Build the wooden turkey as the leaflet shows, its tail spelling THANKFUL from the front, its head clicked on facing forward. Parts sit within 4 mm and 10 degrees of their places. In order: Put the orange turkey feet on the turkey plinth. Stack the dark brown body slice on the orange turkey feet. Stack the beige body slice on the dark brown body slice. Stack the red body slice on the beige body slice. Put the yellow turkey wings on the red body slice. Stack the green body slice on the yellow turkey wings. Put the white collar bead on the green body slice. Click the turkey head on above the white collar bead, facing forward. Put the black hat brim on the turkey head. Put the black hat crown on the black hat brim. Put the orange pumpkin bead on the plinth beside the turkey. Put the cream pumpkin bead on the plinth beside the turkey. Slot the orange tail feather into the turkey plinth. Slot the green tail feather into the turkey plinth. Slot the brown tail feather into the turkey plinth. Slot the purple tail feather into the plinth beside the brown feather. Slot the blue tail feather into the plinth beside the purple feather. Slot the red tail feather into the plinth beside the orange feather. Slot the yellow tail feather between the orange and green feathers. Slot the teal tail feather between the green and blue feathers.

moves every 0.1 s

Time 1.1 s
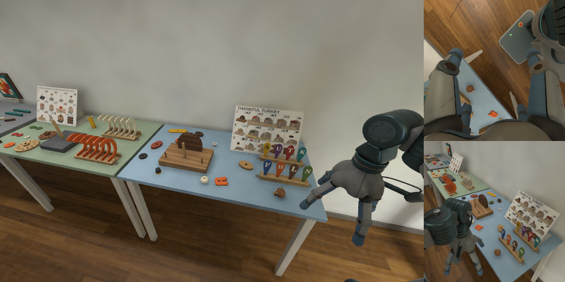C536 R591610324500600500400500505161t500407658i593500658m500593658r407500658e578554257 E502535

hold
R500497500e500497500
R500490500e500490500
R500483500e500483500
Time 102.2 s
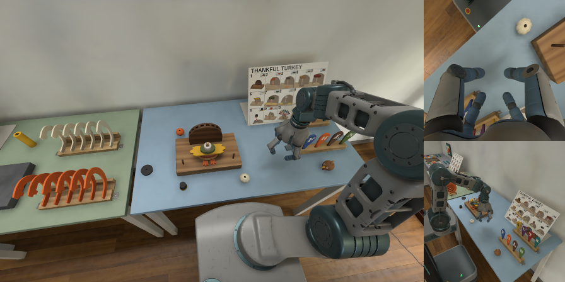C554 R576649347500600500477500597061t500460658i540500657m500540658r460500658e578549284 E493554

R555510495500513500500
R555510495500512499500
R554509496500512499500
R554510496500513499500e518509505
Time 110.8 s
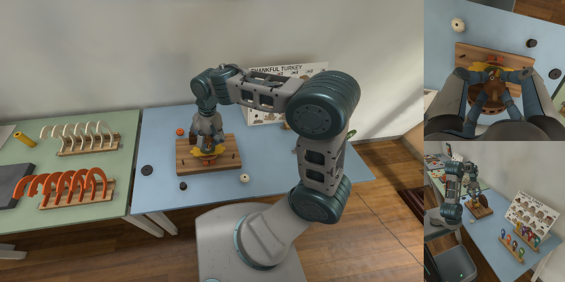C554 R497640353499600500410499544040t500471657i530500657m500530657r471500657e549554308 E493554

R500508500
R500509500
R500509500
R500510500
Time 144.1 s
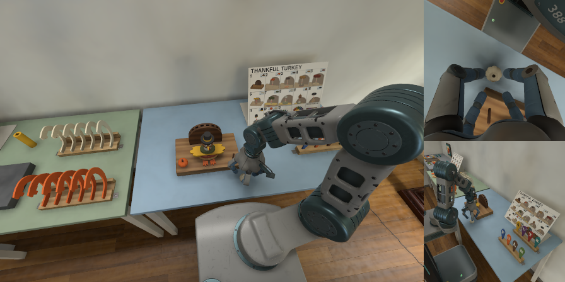C554 R537668331500600500402500518058t500461657i538500658m500538657r462500658e565549293 E493554

R509504500
hold
R500500500
hold
hold
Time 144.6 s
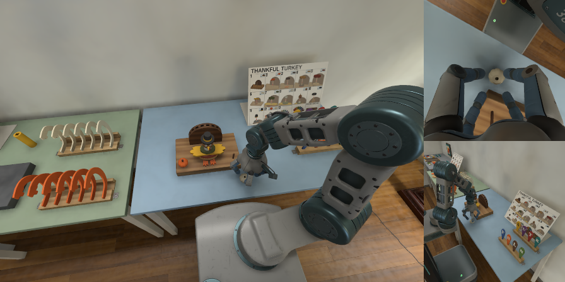C554 R539669331501600500402501518058t500461657i538500658m500538657r462500658e566549292 E493554

R499500500500502500500
R497500499500503501500
R497500498500504501500
R497500498500504500500
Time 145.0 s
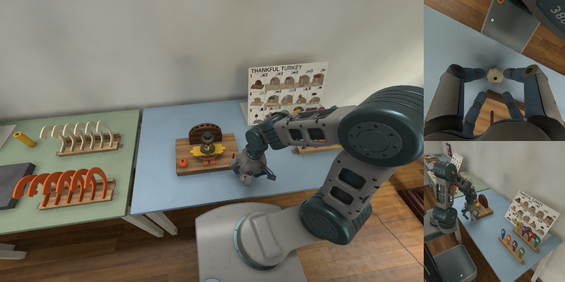C554 R538669330500600500403500522058t500461657i538500658m500538657r462500658e566549292 E493554

hold
hold
hold
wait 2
R500507500
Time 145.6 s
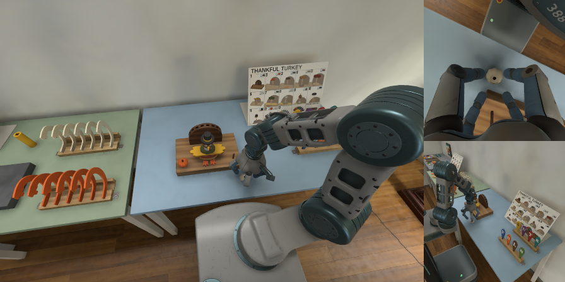C554 R537669330500600500403500523058t500461657i538500658m500538657r462500658e565549292 E493554

R500514500
R500521500
R500523499
R500518499
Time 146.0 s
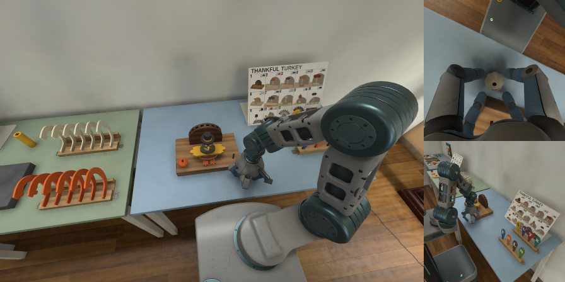C554 R537677330500600500403500523058t500461657i538500658m500538657r462500658e561552298 E493554

R500511500
hold
hold
hold
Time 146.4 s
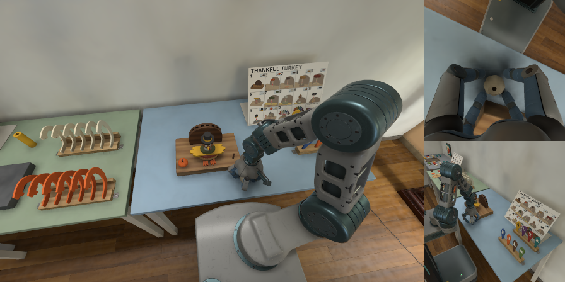C554 R537680330500600500403500523058t500461657i538500658m500538657r462500658e559553301 E493554

Rt500504500i494500500m500495500r506500500
hold
Rt500504500m500495500
Rt500504500i494500500m500495500r506500500
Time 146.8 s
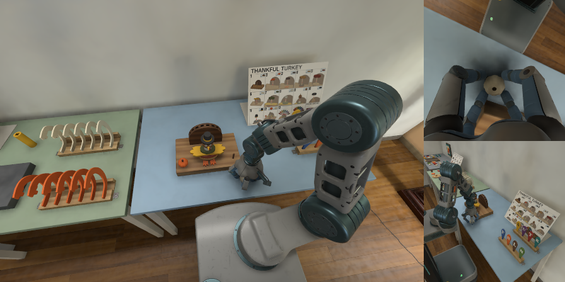C554 R537680330500600500403500523049t500466657i533500658m500534657r467500658e559553301 E493554

Rt500504500i495500500m500495500r505500500
Rt500504500i494500500m500495500r506500500
Rt500504500i494500500m500495500r506500500
Rt500504500i499500500m500495500r501500500
Rt500501499i496500498m500496498r504500498
Rt500505498i489500495m500491496r510500495
Rt500509496i484500493m500485493r516500493
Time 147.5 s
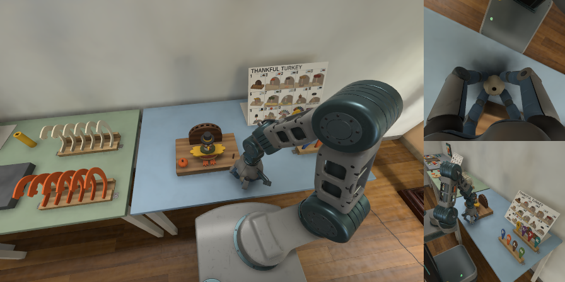C554 R537680330500600500403500523039t500470657i528500658m500528657r472500657e559553301 E493554

Ri483500493r517500493
Rm500485494
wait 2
R500497500
R500492500500501500500
R500485501500504500500
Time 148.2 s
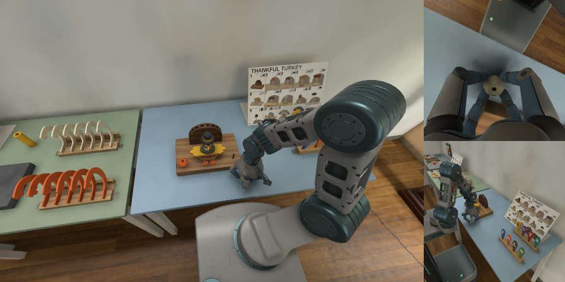C554 R537679330500600500403500524038t500471657i527500657m500528657r473500657e560552299 E493554

R500480503500508500500
R498477507500512500500
R495476510499515500500
R492477513499517500500
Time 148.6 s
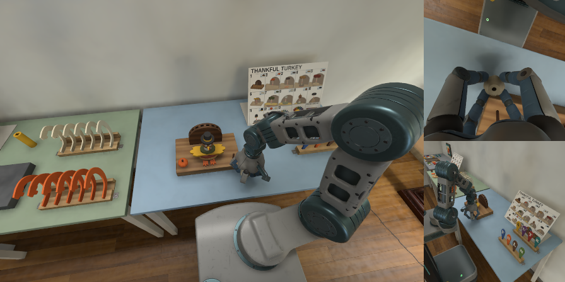C554 R536669333500600500408500540038t500471657i527500657m500528657r473500657e565550294 E493554

R490478516500517500500
R489480518500517500500
R488482519500518500500
R488485520500518500500
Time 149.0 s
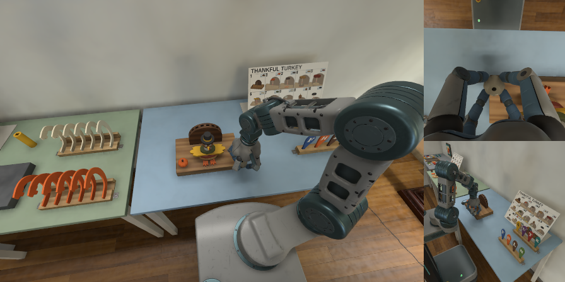C554 R532660340500600500422500562038t500471657i527500657m500528657r473500657e565549295 E493554

R489487522500517500500
R489491522500516500500
R489496521500515500500
R491499516500511500500
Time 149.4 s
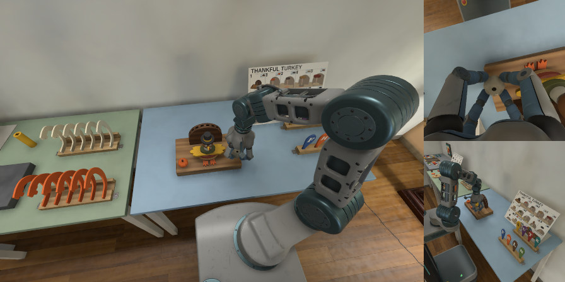C554 R527656349500600500439500579038t500471657i527500657m500528657r473500657e562551301 E493554

R494500510500507500500
R498500505
hold
hold
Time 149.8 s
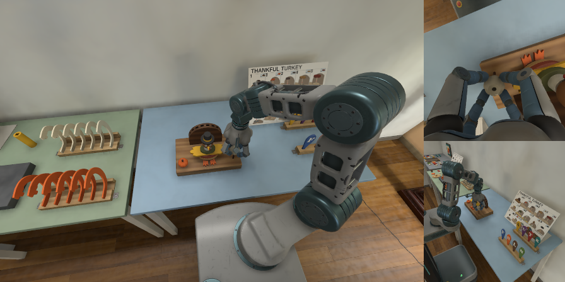C554 R526656352500600500444500583038t500471657i527500657m500528657r473500657e561551303 E493554

hold
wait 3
R500502500
R499504499
R499507499
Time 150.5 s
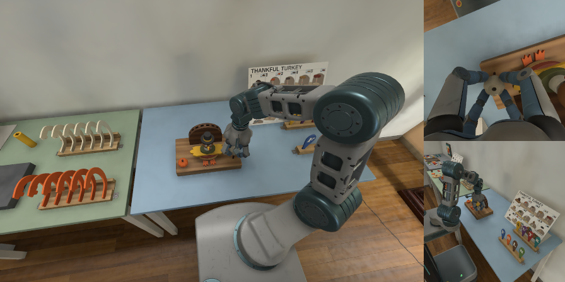C554 R526657352500600500444500583038t500471657i527500657m500528657r473500657e560551304 E493554

R499509499e497505501
R500513500
R501516500
R500521499500500500500
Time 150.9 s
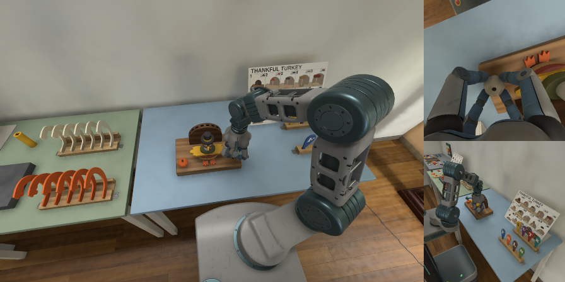C554 R525662352500600500444500583038t500471657i527500657m500528657r473500657e558553305 E493554

R500522499
R500516499
R500509499t500506497i488500495m500489495r512500495
Rt500502500i496500499m500496499r504500499
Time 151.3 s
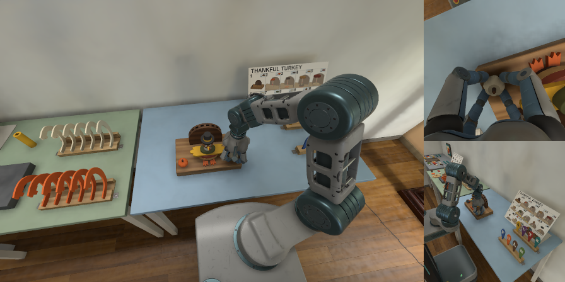C554 R525669352500600500444500583038t500471657i527500657m500528657r473500657e556555309 E493554

Rt500499500i501500500m500501500r499500500
Rt500497500i503500500m500503500r497500500
Rt500495500i505500500m500505500r495500500
R500500500t500492500i509500499m500508499r491500499
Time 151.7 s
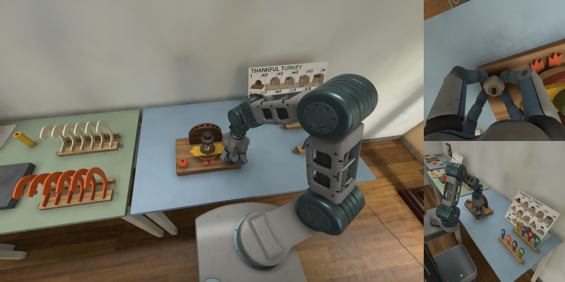C554 R525670352500600500444500583043t500469657i529500658m500531657r470500658e556555309 E493554

Rt500495501i508500500m500507500
Ri505500500m500504500r495500500
Rr499500500
hold
hold
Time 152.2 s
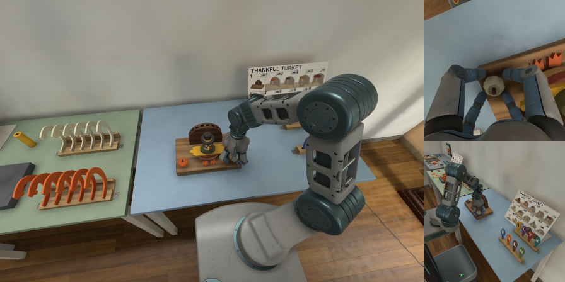C554 R525670352500600500444500583056t500463658i537500657m500537657r462500657e556555309 E493554

R500496500
R500492500
R500484500
R500478500
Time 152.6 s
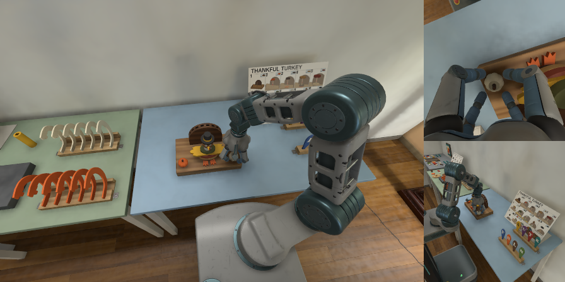C554 R525665352500600500444500583056t500463658i537500657m500537657r462500657e558554307 E493554

R500478500
R500484500
R500491500
hold
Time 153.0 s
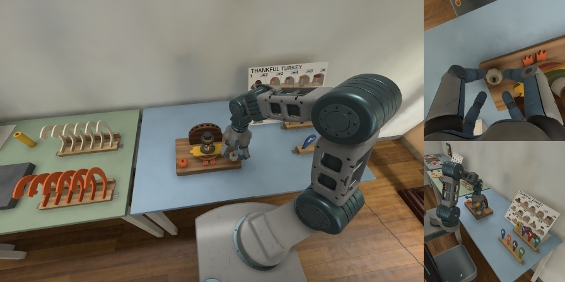C554 R526659352500600500444500583056t500463658i537500657m500537657r462500657e560552304 E493554

hold
hold
hold
R500500498 B502500500
R500500495 B504500500
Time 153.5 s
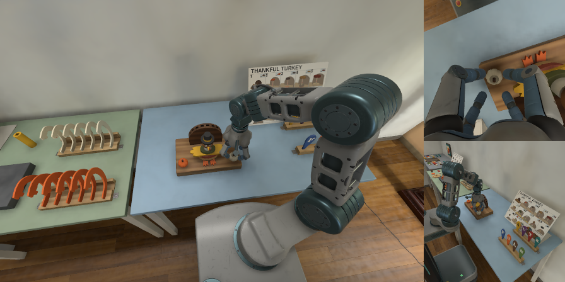C554 R526659351500600500444500583056t500463658i537500657m500537657r462500657e560552303 E493554

R501501493 B507500500
R501500491 B509500500
R502500490 B511500500
R502500487 B512500500
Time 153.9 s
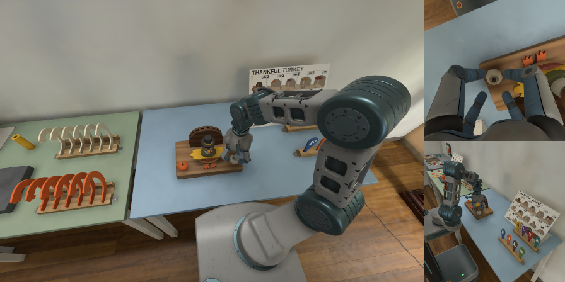C554 R526659347500600500444500583056t500463658i537500657m500537657r462500657e561551300 E493554

R502500486 B513500500
R502500485 B514500500
R502500485 B515500499
R502500485 B516500499
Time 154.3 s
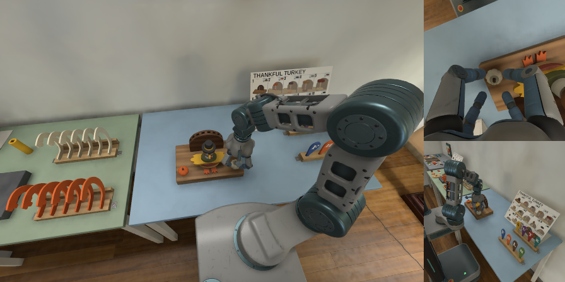C554 R527659341500600500444500583056t500463658i537500657m500537657r462500657e563550297 E493554

R502500484 B516500500
R502500485 B515500500
R502500485 B514500500
R502500486 B512500500
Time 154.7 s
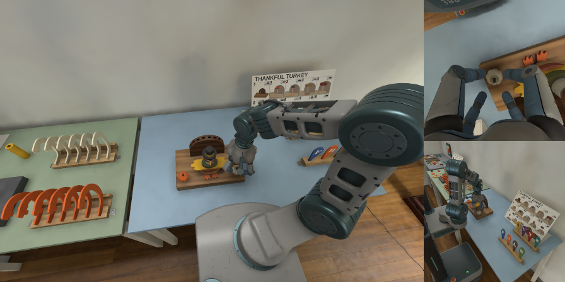C554 R528659335500600500444500583056t500463658i537500657m500537657r462500657e565549292 E493554

R501500489 B511500500
R501499490 B510500500
R501499492 B508500500
R501500494 B506500500
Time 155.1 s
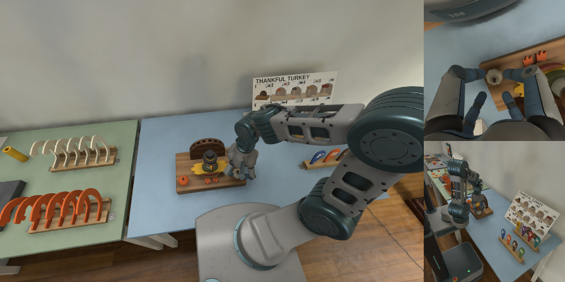C554 R528659330500600500444500583056t500463658i537500657m500537657r462500657e567548289 E493554

R501500496
R500500499 B501500500
hold
hold
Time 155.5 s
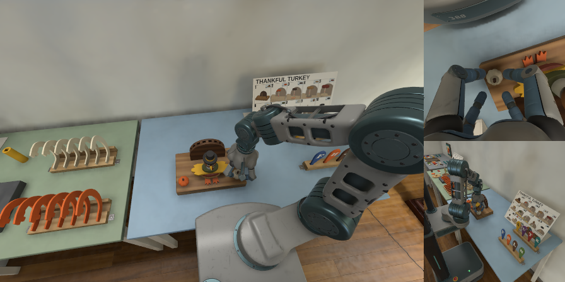C554 R528659329500600500444500583056t500463658i537500657m500537657r462500657e567548289 E493554

hold
hold
R507498501t500505500i495500500m500496500r504500500
R517496503500499501500
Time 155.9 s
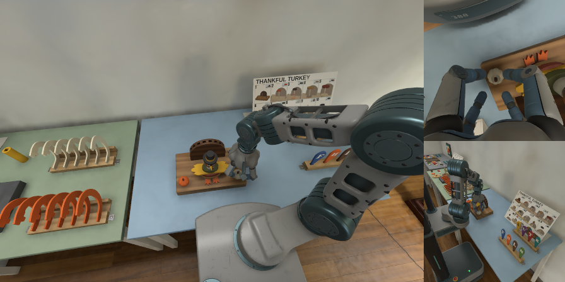C554 R530658330499600500444500583052t500465658i535500657m500536657r464500657e568548288 E493554

R530494506500497502500t500505500i495500500m500496500r504500500
R541492508500496502500t500503500i496500500m500496500r504500500
R548490510500496502500t500503499i496500499m500496499r504500499
R552489510500496502500t500501500i499500500m500498500r503500500
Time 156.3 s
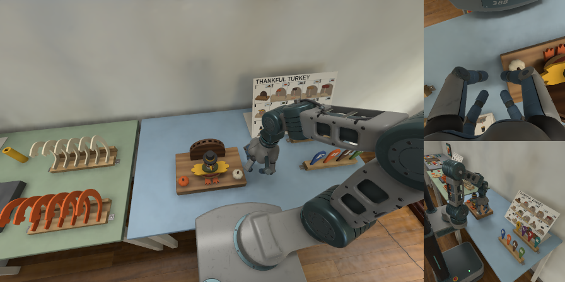C554 R545655333496600500440498580044t500469657i531500657m500532657r468500657e574547281 E493554

R553489511500495502500t500504499i495500499m500495499r505500499
R553489511499495501500t500499500i501500500m500501500r499500500
R552489511500496501500t500499501m500500501r499500501
R552489511500496502500t500498501i502500501
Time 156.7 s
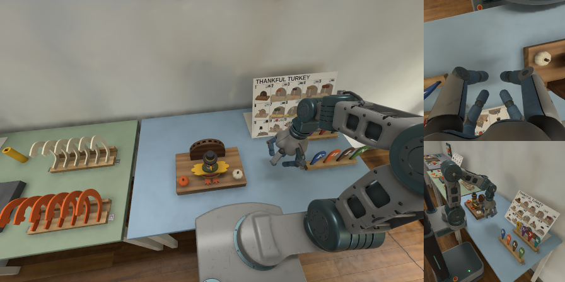C554 R571650338492600499434495575042t500469658i530500657m500530657r469500657e577547277 E493554

R553489511500496502500
R553489512500495501500
R552490511500495501500
R552491510500496502500
